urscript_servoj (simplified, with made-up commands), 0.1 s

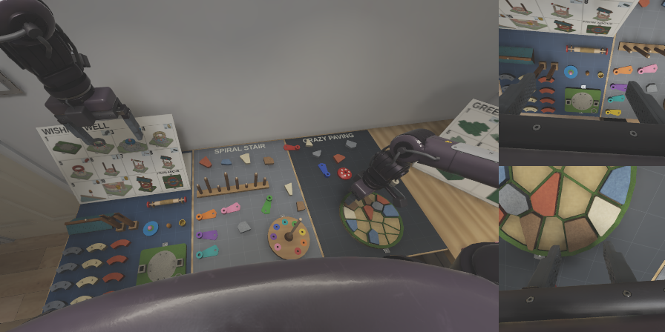R joints 62 83 -90 104 -63 -10 88, 361 -425 67, 0 0 -100, -36 93 0, 51. L joints 136 43 -133 98 -78 30 136, 496 278 346, 0 0 -100, 0 -100 0, 110. Torso joints 807. Base. Head -8 56. Camera 125 -11 704, 55 -8 -83, -14 -99 0
right: servoj([1.0881, 1.4494, -1.5760, 1.8178, -1.1062, -0.1711, 1.5357])
right: rq_move(137)
left: servoj([2.3802, 0.7552, -2.3151, 1.7172, -1.3624, 0.5299, 2.3716])
left: rq_move(0)
set_torso([0.807])
set_base([0.000, 0.000, 0.0000])
set_head([-0.1388, 0.9765])

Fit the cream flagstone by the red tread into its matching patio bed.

right: servoj([1.0961, 1.4524, -1.5680, 1.8231, -1.1231, -0.1666, 1.5400])
left: servoj([2.3797, 0.7545, -2.3152, 1.7159, -1.3622, 0.5302, 2.3712])
set_head([-0.1404, 0.9766])
